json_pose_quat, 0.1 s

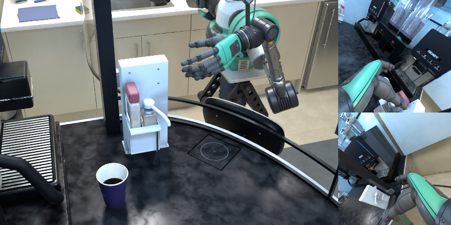R 437 -51 459, -8 93 -36, 98 2 -18, 96, tips 15 -12 123, 21 106 124, 4 106 125, -13 107 122, -28 104 102. L 402 569 416, 85 -44 -30, -45 -89 3, 96, tips 15 12 123, 21 -106 124, 4 -106 125, -13 -107 122, -28 -104 102. Camera 722 1474 902, -23 -78 -58, -96 27 1
{"right": {"position": [0.437, -0.051, 0.459], "rotation": [0.452, -0.613, -0.551, -0.342], "gripper": 0.096, "thumb": [0.015, -0.012, 0.123], "index": [0.021, 0.106, 0.124], "middle": [0.004, 0.106, 0.125], "ring": [-0.013, 0.107, 0.122], "little": [-0.028, 0.104, 0.102]}, "left": {"position": [0.402, 0.569, 0.416], "rotation": [0.148, 0.786, -0.180, 0.572], "gripper": 0.096, "thumb": [0.015, 0.012, 0.123], "index": [0.021, -0.106, 0.124], "middle": [0.004, -0.106, 0.125], "ring": [-0.013, -0.107, 0.122], "little": [-0.028, -0.104, 0.102]}}

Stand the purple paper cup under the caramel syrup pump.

{"left": {"position": [0.432, 0.605, 0.383], "rotation": [0.168, 0.780, -0.207, 0.567]}}
